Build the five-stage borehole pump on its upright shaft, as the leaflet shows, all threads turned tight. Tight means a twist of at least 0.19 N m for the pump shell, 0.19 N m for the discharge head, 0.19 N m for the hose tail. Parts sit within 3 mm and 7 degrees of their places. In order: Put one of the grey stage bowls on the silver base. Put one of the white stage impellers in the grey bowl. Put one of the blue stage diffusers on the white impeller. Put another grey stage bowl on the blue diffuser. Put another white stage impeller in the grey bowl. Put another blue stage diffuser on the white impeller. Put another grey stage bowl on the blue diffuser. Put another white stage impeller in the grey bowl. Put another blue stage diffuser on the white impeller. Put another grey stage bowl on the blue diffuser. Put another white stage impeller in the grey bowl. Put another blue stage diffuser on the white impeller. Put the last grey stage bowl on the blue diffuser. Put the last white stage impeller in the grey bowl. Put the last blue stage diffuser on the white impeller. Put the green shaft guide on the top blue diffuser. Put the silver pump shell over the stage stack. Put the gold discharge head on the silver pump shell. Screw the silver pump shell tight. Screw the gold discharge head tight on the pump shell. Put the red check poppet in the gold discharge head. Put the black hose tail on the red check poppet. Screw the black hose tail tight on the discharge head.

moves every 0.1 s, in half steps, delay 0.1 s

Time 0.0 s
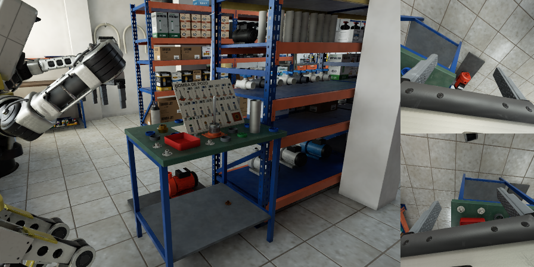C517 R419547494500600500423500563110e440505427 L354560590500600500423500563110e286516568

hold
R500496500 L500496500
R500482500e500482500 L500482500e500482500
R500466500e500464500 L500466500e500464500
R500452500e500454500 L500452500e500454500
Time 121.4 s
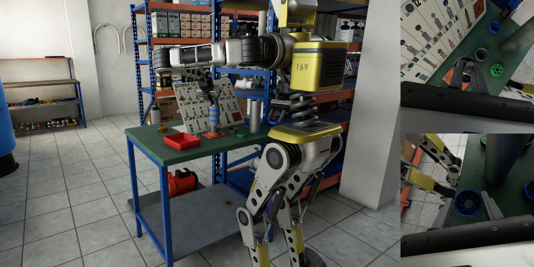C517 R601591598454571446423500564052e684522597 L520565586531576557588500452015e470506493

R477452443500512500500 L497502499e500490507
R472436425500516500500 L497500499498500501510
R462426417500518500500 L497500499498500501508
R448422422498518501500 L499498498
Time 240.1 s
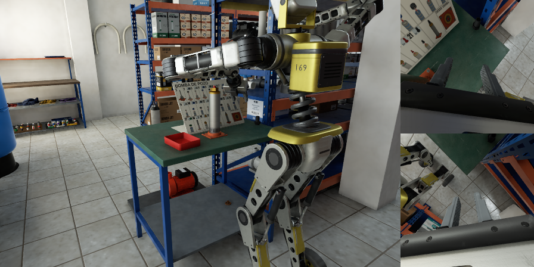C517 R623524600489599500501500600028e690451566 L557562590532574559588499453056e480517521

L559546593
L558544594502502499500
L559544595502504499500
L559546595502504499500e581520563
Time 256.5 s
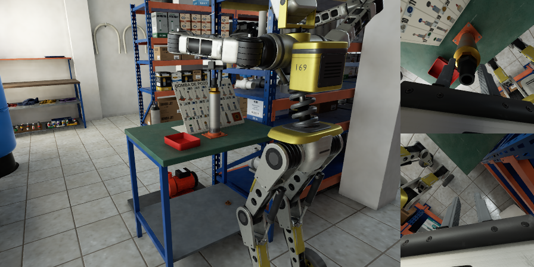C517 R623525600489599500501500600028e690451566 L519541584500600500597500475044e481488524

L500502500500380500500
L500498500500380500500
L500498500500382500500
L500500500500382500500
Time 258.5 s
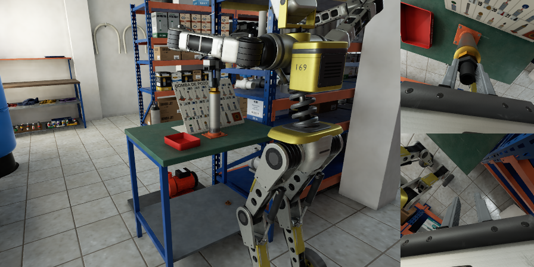C517 R623525600489599500501500600028e690451566 L519541584500600500589500546032e481487523

L500500500500620500500
L500500500500620500500
L501500502500620500500
L501500502500620500500
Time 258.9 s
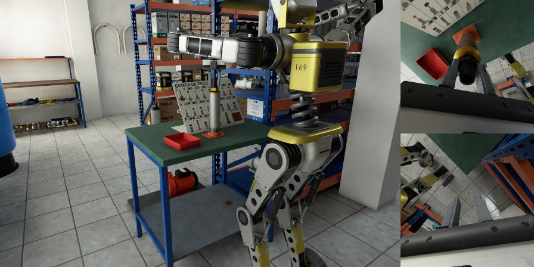C517 R623525600489599500501500600028e690451566 L519541584500600499592500461032e481490524

L501500502502620499500e499500498
L502500499502620499500
L502500499500620500500
L503500501500620500500
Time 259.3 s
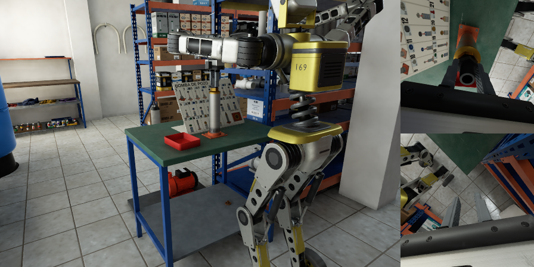C517 R623525600489599500501500600028e690451566 L519541584500600500529500404032e481491524

L503500501502620499500
L502500499502620499500
L502500499500620500500
L502500499500618500500
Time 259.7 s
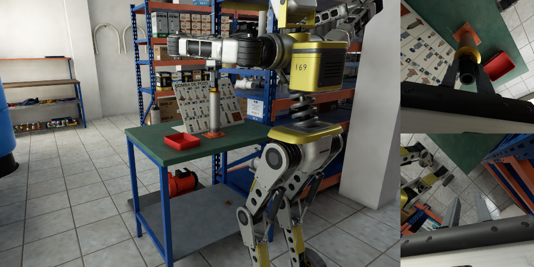C517 R623525600489599500501500600028e690451566 L519541584500600500445500416032e481493524

L502500499500618500500
L502500499500620500500e499500498
L502500499500620500500
L502500499500620500500
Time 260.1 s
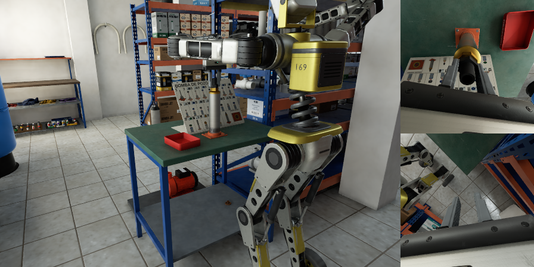C517 R623525600489599500501500600028e690451566 L519541585500600500401500488032e481493524

L502500499500612500500
L502500499500572500500
hold
hold
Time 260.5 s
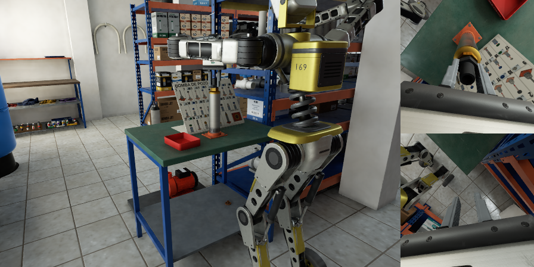C517 R623525600489599500501500600028e690451566 L519541585500600500408500540032e481494524

hold
L502500499500500500512
hold
L500500500
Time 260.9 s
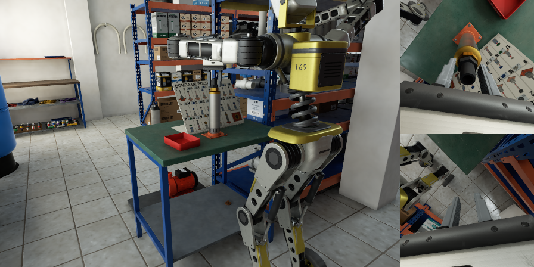C517 R623525600489599500501500600028e690451566 L519541584500600500409500540044e481494524

hold
L498500501500474500500
L500500500500428500500
L500500500500394500500
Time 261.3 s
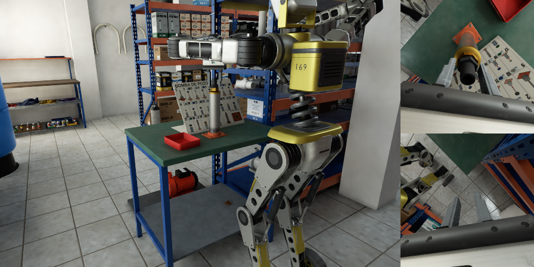C517 R623525600489599500501500600028e690451566 L519541584500600500402500518044e481494524

L500500500502382499500e499488496
L500500500502380499500
L499500498499380498500
L500498500499382498500
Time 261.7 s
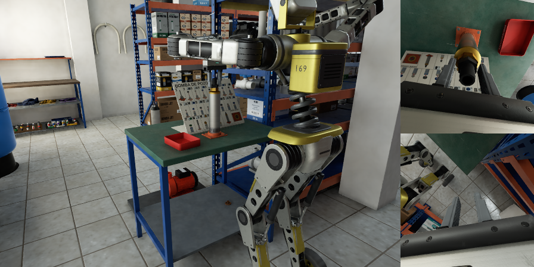C517 R623525600489599500501500600028e690452565 L519541584500600500423500436044e480493524

L500500500500382500500
L500500500500382500500
L500500500500380500500
L500500500500380500500
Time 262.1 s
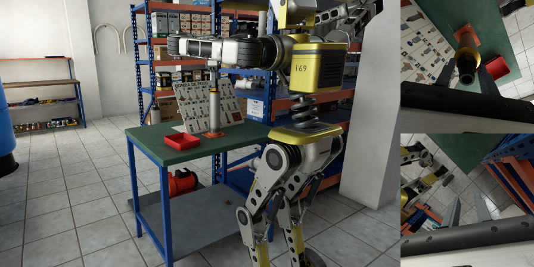C517 R623525600489599500501500600028e690452565 L519541584500600500499500400044e481492524

L500500500500382500500
L500500500500382500500e500490500
L500500500500380500500
L500500500500380500500
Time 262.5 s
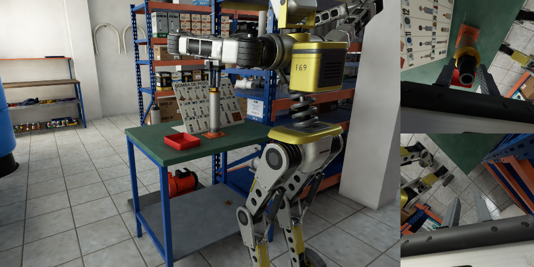C517 R623524600489599500501500600028e690451566 L519541584500600500576500435044e481490524

L500502500500382500500
L500500500500382500500e501488497
L500500500500380500500
L500498500500380500500
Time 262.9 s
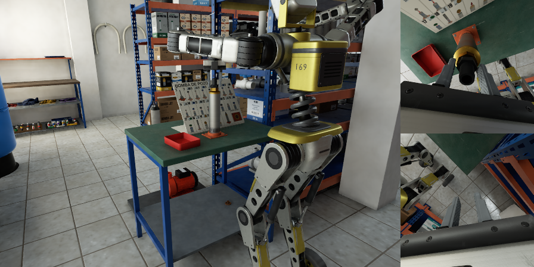C517 R623525600489599500501500600028e690451566 L519541584500600500599500516044e481488524

L501500502502380499500
L500500500500382500500
L500500500500382500500e503488501
L500500500500380500500
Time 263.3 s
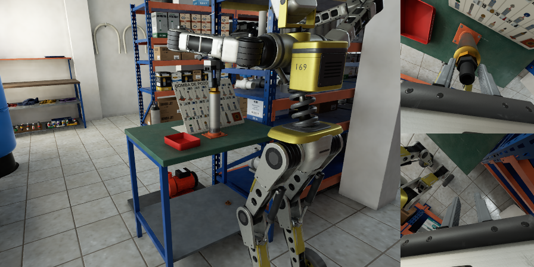C517 R623525600489599500501500600028e690451566 L519541584500600500551500586044e481487523

L500500500500380500500
L500500500500408500500
L500500500500454500500
L500500500500488500483
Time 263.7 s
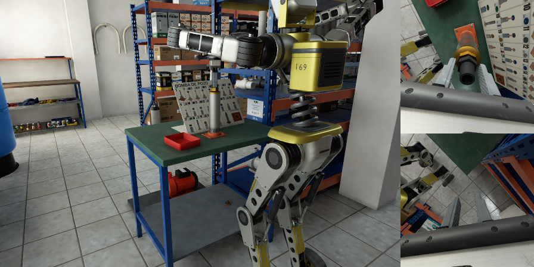C517 R623525600489599500501500600028e690451566 L519541584500600500490500599044e481485523

hold
hold
L500500500500500500500
L500500500500526500500
L500500500500572500500
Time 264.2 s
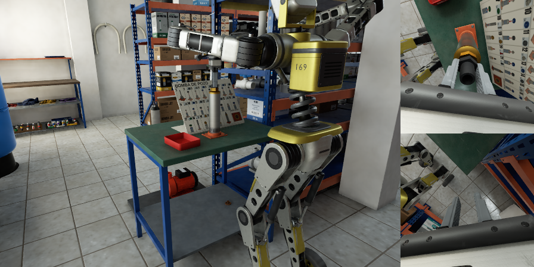C517 R623525600489599500501500600028e690451566 L519541584500600500491500600032e481485523

L500500500500606500500e499502498
L500500500500618500500
L500500500500620500500
L500500500500618500500
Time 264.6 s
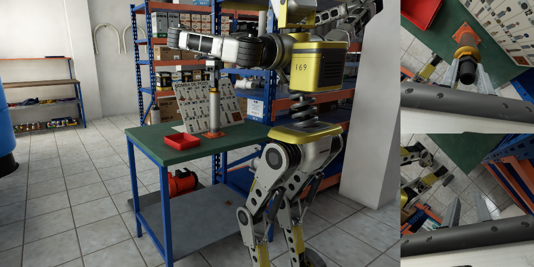C517 R623525600489599500501500600028e690451566 L519541584500600500562500578032e481487523

L500500500500618500500
L501500502500620500500
L501500502500620500500
L501500502500620500500
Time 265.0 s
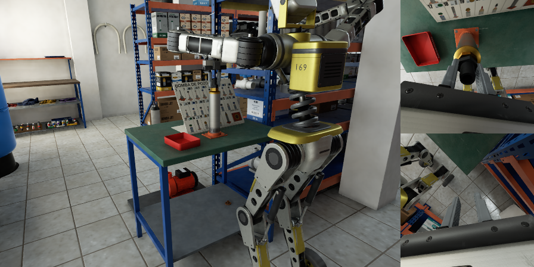C517 R623525600489599500501500600028e690451566 L519541584500600500600500503032e481489523

L501500502501620502500e500500500
L501500502501620502500
L501500502500620500500
L503500501500620500500
